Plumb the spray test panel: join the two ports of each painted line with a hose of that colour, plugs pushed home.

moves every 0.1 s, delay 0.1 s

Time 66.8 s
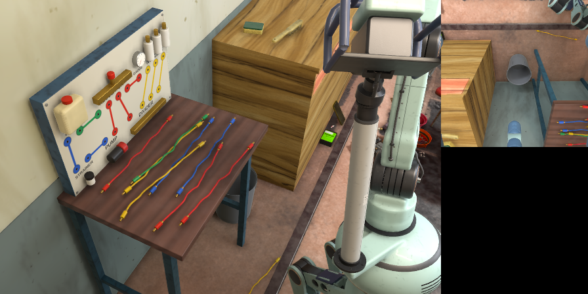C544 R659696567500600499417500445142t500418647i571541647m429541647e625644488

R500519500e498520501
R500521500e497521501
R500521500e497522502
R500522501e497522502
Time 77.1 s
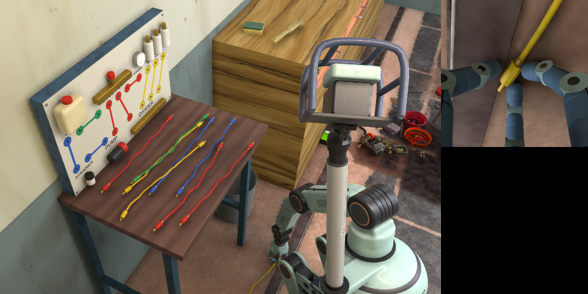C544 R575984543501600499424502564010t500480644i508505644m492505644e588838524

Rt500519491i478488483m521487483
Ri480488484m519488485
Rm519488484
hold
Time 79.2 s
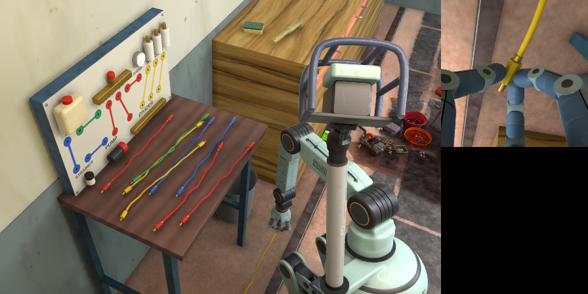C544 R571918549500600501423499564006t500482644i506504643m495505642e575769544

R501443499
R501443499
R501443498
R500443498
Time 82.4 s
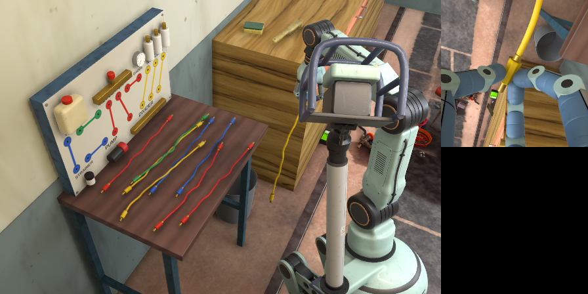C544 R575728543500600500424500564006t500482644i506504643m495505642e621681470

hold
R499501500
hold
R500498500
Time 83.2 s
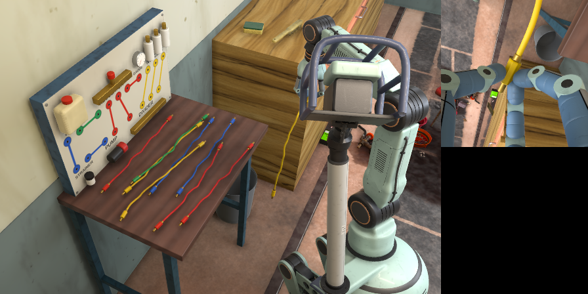C544 R575724543500600500424500564006t500482644i506504643m495505642e621678471

R501477499e500481500
R501472499e500479501
R500474500e500478500
R500477500e500478500
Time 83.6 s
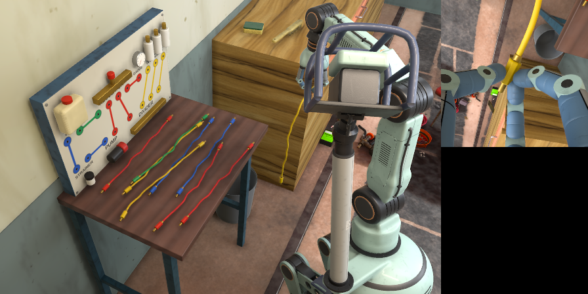C544 R576713542500600500424500564006t500482644i506504643m495505642e621669471

R500480500e501478500
R500481500e501478499
R500480500e500478500
R500480501e500478500
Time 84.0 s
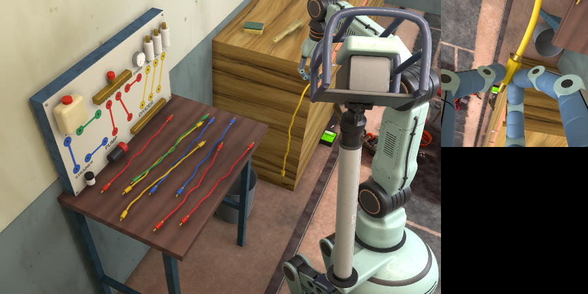C544 R576704542500600500424500564006t500482644i506504643m495505642e621659470

R500480501e500478500
R499479500e500478500
R499479500e500478500
R500479501e500478500
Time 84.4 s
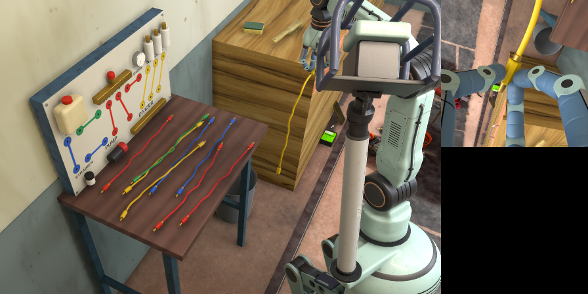C544 R575695543500600500424500564006t500482644i506504643m495505642e621650471

R500479501e500479500
R500480500e500480500
R500480500e500481500
R500480500e500481500
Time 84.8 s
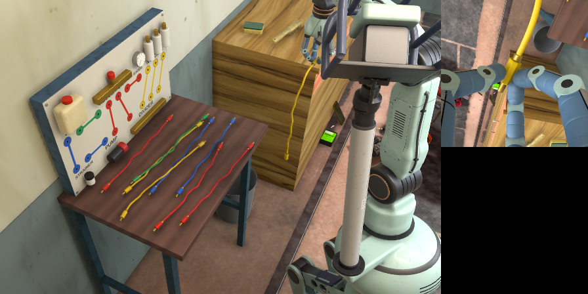C544 R575686543500600500424500564006t500482644i506504643m495505642e621641471

R499479501e500481501
R499481501e500481501
R500481500e500480500
R500479500e500480500
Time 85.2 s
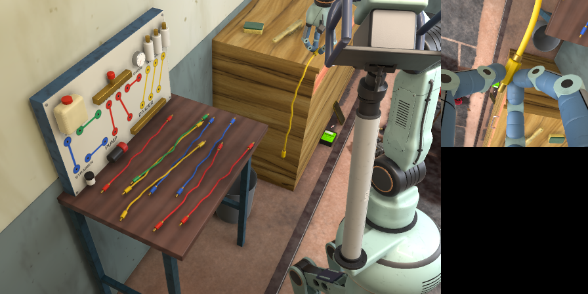C544 R575677543500600500424500564006t500482644i506504643m495505642e621632471

R500479500e500479500
R500479501e500479500
R500478500e500478500
R500477500e500478500
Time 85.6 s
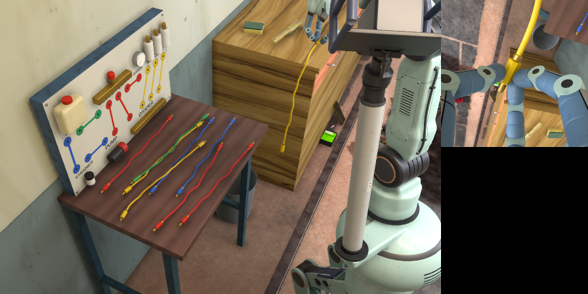C544 R575668543500600500424500564006t500482644i506504643m495505642e621623471

R500479500e500478500
R500482500e500478499
R500486500e501477498
R500491500e501482499
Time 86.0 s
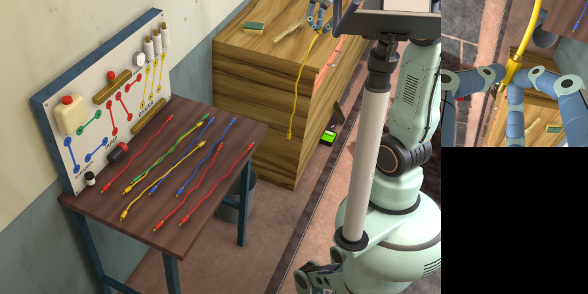C544 R575659543500600500424500564006t500482644i506504643m495505642e621613471

Re500490499
hold
hold
hold
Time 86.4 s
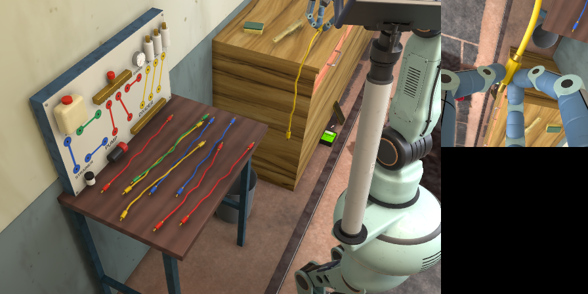C544 R575660543500600500423500564006t500482644i506504643m495505642e621611471

hold
hold
B502502503
B506506513
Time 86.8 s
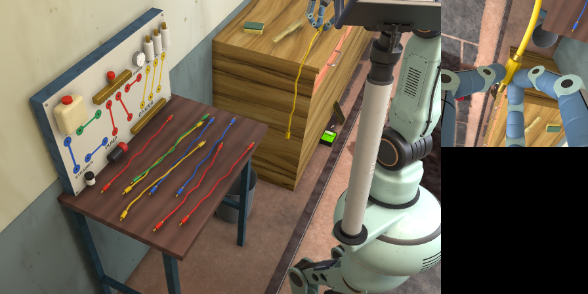C544 R575659543500600500423500564006t500482644i506504643m495505642e621611471

B513511528
B520517542
B525523554
B529528563
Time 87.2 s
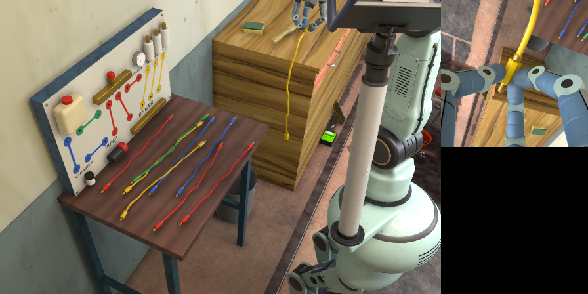C544 R557659540500600500416500555006t500482644i506504643m495505642e610611473

R498500499 B531530569
B533532572
B533532573
B532530570
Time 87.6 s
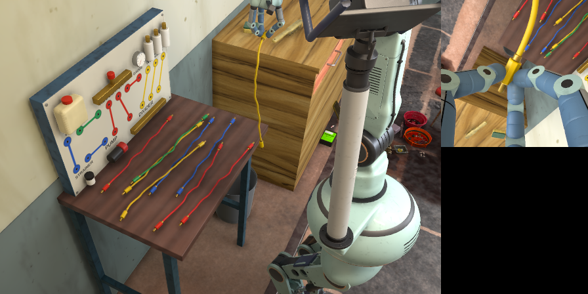C544 R519659525500600500406500533006t500482644i506504643m495505642e590611474

B529528564
B525524555
B520519545
B514513531
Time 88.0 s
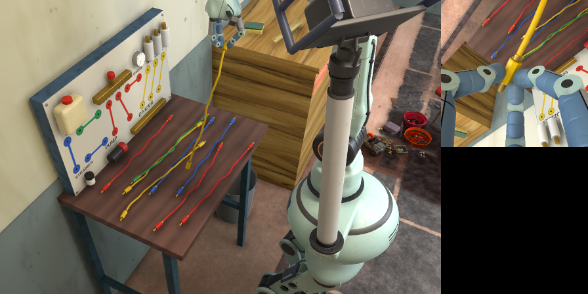C544 R499659512500600501402500519006t500482644i506504643m495505642e575611471

B507507516
hold
hold
hold
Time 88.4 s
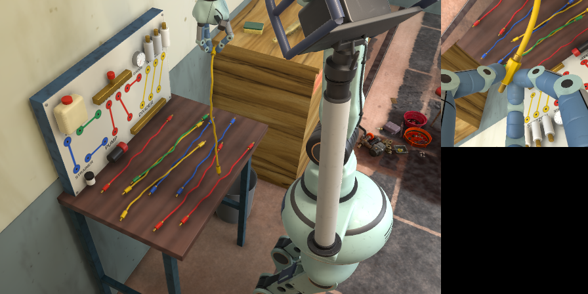C544 R496659509500600500401500517006t500482644i506504643m495505642e572611470

hold
hold
hold
hold
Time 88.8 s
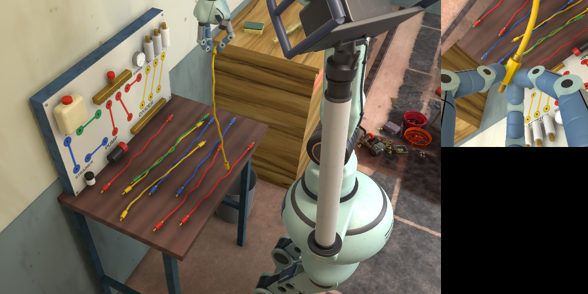C544 R496659510500600500401500517006t500482644i506504643m495505642e572611470

hold
hold
hold
hold
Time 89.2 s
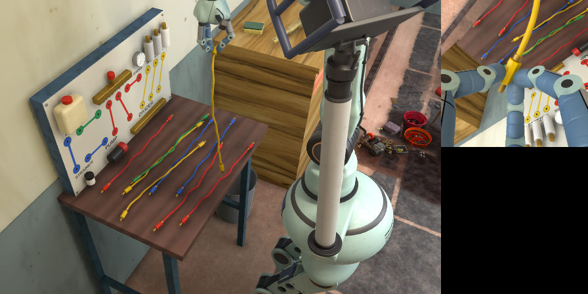C544 R496659509500600500401500517006t500482644i506504643m495505642e572611470

hold
hold
hold
hold
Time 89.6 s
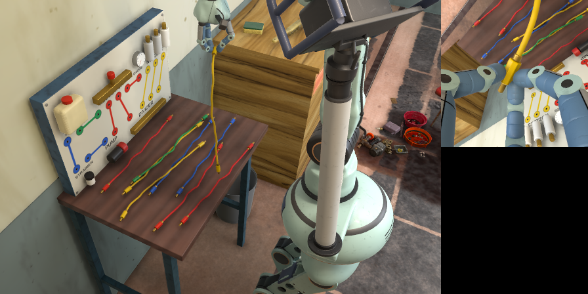C544 R496659509500600500401500517006t500482644i506504643m495505642e572611470

hold
hold
hold
hold
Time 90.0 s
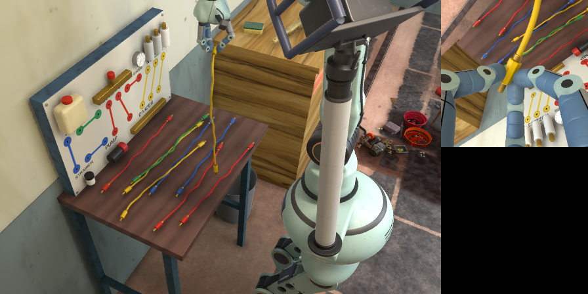C544 R496659509500600500401500517006t500482644i506504643m495505642e572611470

hold
R499503496500502500500
R497507492500505500500
R495514485500509500500
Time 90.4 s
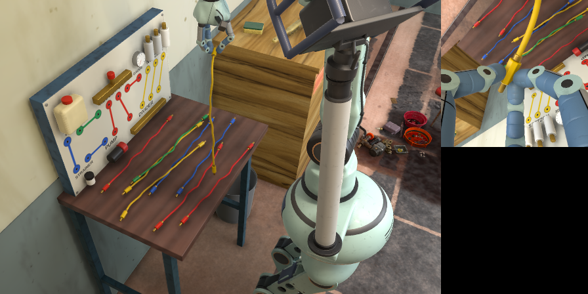C544 R496661508500600500402500520006t500482644i506504643m495505642e573611470

R493520478500513500500
R491525472500516500500
R491529470499517500500
R494534478499514501500
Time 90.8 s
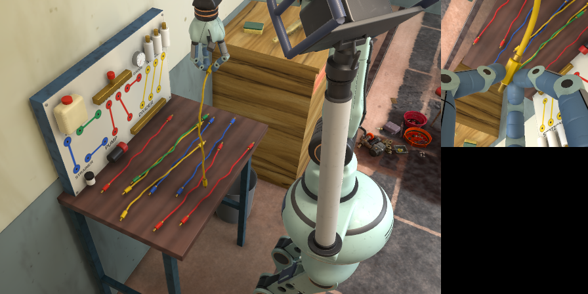C544 R492671497501600501409500541006t500482644i506504643m495505642e575611470

R498539490499509501500
R504539504
R509538515
R515531526500500500500
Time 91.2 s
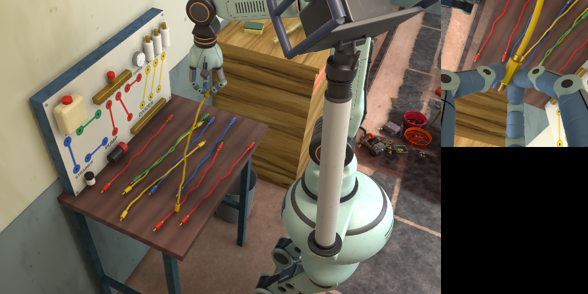C544 R494688497500600500412500548006t500482644i506504643m495505642e575611470

R519524533
R520522535
R519523534
R519525533
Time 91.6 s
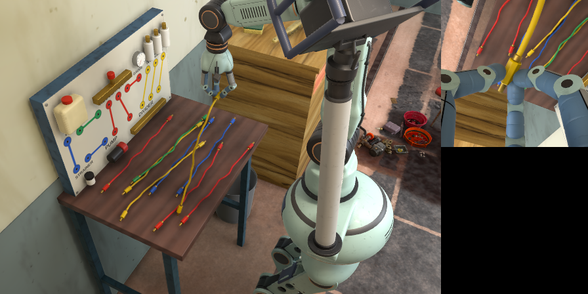C544 R502699511500600499413500549006t500482644i506504643m495505642e573611470

R519527532
R518529531
R517531530
R516532528
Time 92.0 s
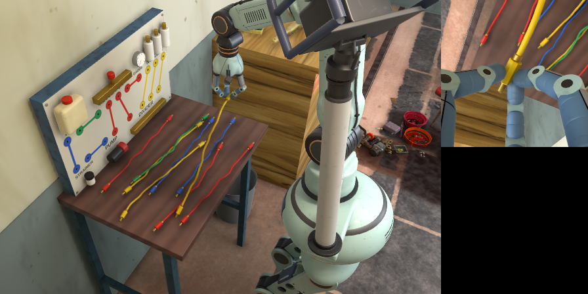C544 R509711525500600499413500548006t500482644i506504643m495505642e568612473

R515533527
R514536526
R513537524
R513538521
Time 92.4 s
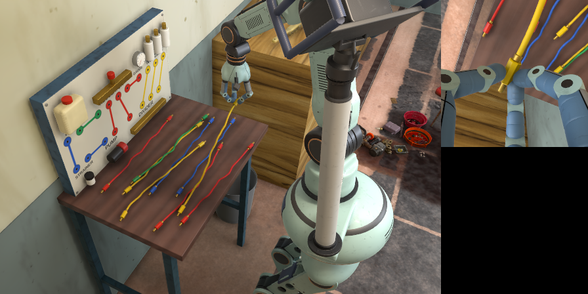C544 R515727536500600499413501548006t500482644i506504643m495505642e561614482

R512539520
R510541518
R509542516
R508542513
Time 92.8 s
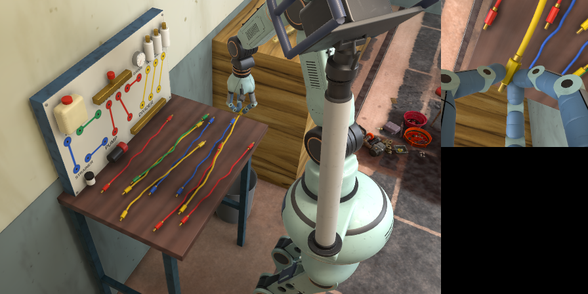C544 R520745544500600499412501548006t500482644i506504643m495505642e553619495

R507543511
R505545509
R504543508
R503537505
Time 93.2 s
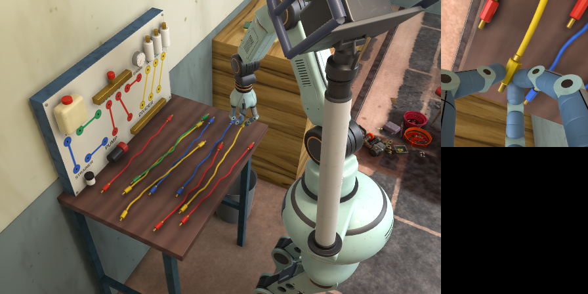C544 R522764548500600499412501548006t500482644i506504643m495505642e545628508

R502528503
R501520501
R500515500
R500510500
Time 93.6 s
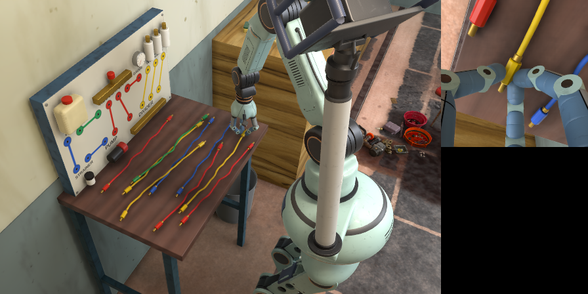C544 R523774549500600500412500548006t500482644i506504643m495505642e542634515

R500505500
R500503500
hold
hold
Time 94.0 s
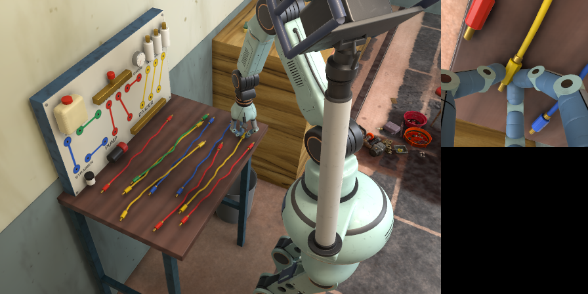C544 R523775549500600500412500548006t500482644i505504643m495504642e541635516

hold
Rt500509496i490494493m510493493
R500500500t500501500i499500500m501500500
Rt500498500i502501500m498501500
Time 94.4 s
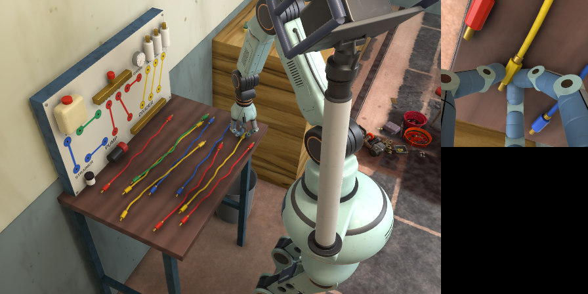C544 R523775549500600500412500548007t500481644i506504643m494505643e541635516

Rt500496500i504502500m497502500
Rt500493500i511506501m490505501
Rt500491501i512506502m488506502
Rt500495502i511506503m489505503
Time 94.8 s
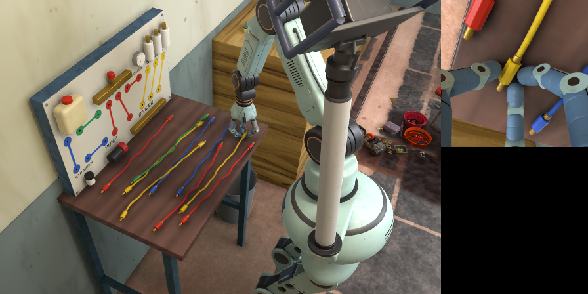C544 R523775549500600500412500548025t500473645i514509644m486509644e541635516

Rt500501501i507503502m493503502
Rt500503501i504502502m496502502
Rt500503501i503501501m497501501
hold
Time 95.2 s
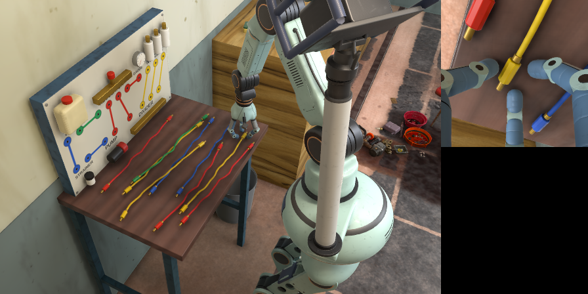C544 R523775549500600500412500548035t500474647i522513646m478513647e541635516

hold
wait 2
R499494500
R499483500
R500474500
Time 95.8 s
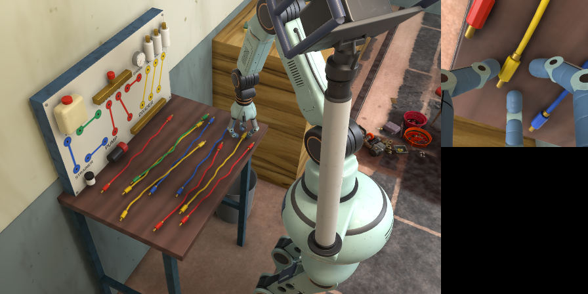C544 R522772549500600500413500548035t500475647i522513646m478513647e542632513

R501471500t500499500
R501474500
R500480500
R500488500
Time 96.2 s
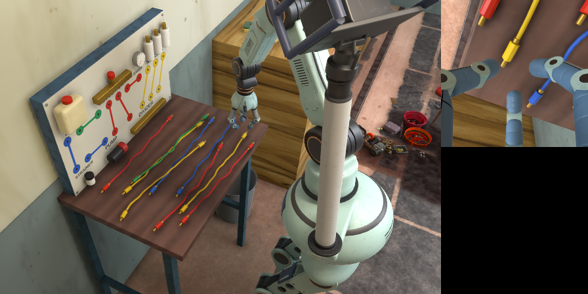C544 R523761549500600500412500548036t500474647i522513646m478513647e547626507

R500495500
hold
hold
R496500499500497499500t500506500i496498500m504498500
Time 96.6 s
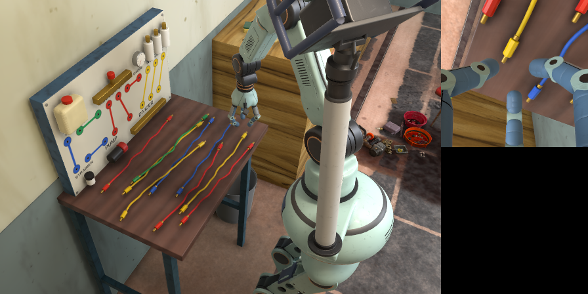C544 R523760549500600500413500548036t500474647i522513646m478513647e548626506

R492499497500494497500
R485498493501489495500t500506500i496498500m505497500
R478498490501483492500t500504500i496498500m504497500
R471498486501478489500t500503499i498499499m502499499
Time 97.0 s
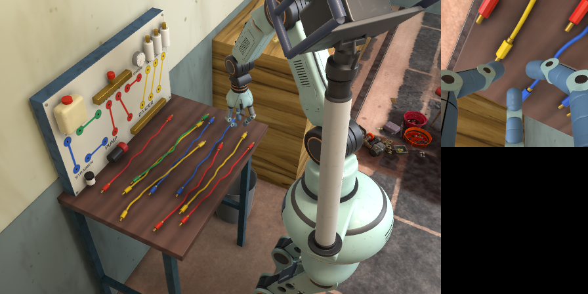C544 R517759547508600502406507533024t500481647i518510646m483510647e543627504

R468497484501476488500t500507497i493496497m508496496
R466497483501474487500t500501500i498499500m501500500
R466497482502474487500t500499501m500500501
R466497482502474487500
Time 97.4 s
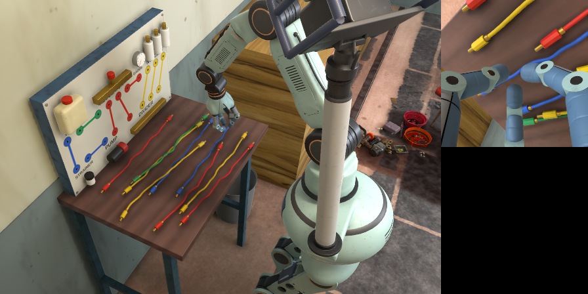C544 R503757539524596510403525497018t500484646i515509646m486508646e533630499

R467497481502474487500
R468498481503475487500
R468499481503475487500
R468500481503475487500
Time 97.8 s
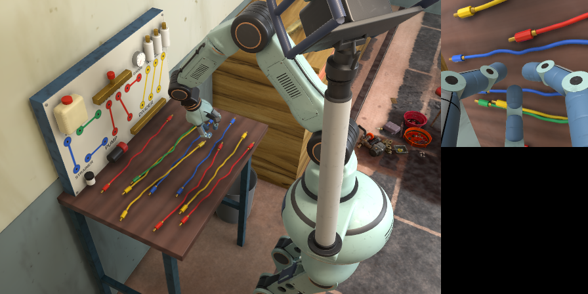C544 R489756532536589526418544463019t500483647i515509646m485509646e521636493

R469502480504475487500
R471508481504475487500
R474514484504476488500
R485521493502485492500
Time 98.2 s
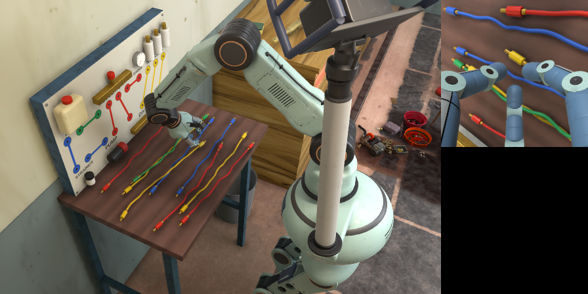C544 R477759524539580546446560441019t500483647i515509646m485509646e510645485

R497524500501494497500
R503518504
R503510503500501501500
R502504501
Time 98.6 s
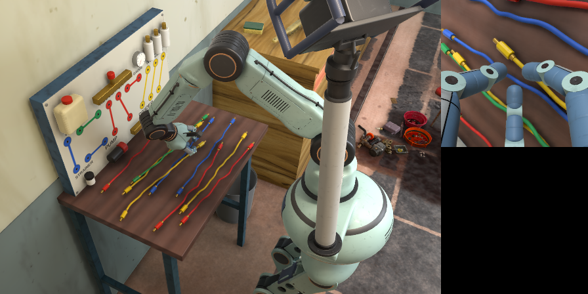C544 R477766525539578548451562439019t500483647i515509646m485509646e506650485

hold
hold
hold
R502502502
R504504505
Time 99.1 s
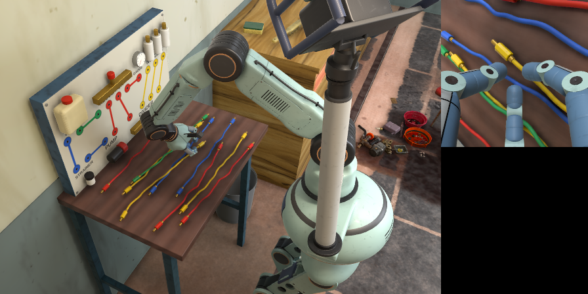C544 R477767525539578548450562439019t500483647i515509646m485509646e506650485

R507507508500499500500
R510509510
R510511511
R509511510
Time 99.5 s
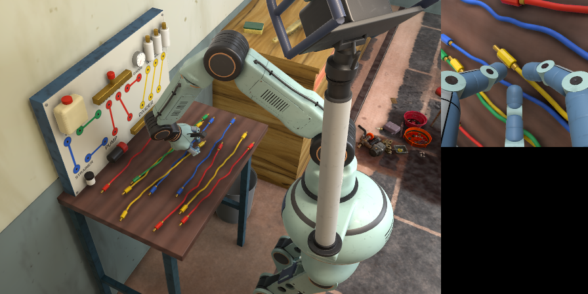C544 R480770528539579548451562439019t500483647i515509646m485509646e506651488

R506510507
R503509503
R501506501
R501504501
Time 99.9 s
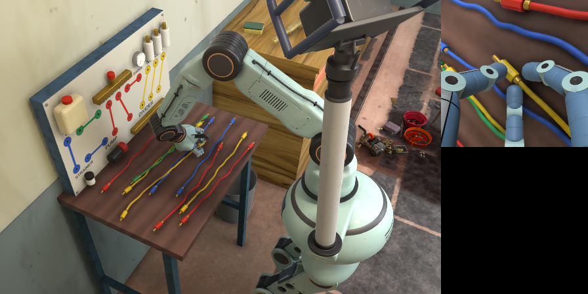C544 R482774531539578548451562439018t500483647i515508646m485508646e505653490

R501504501
Ri501502501m499502501
Ri501503502
Ri502504502m498504502
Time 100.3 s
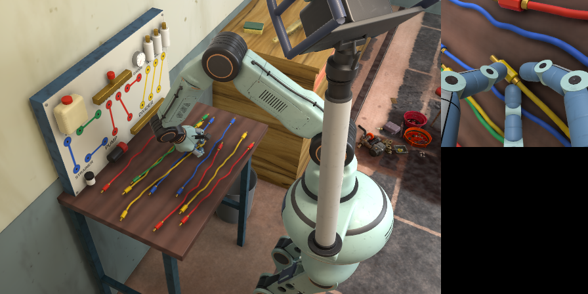C544 R482775531538578549451562439017t500483647i514506645m486506645e505653490

Ri493498500m508498500
Ri491498499m510497498
Ri492499499m508498498
Ri497501500m502500500
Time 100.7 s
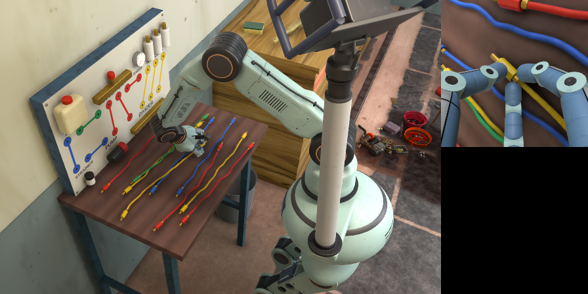C544 R482775531539578549451562439009t500482647i509504645m491504645e505653490

Ri499501501
Rm501500501
Ri500501502m500500501
hold
hold
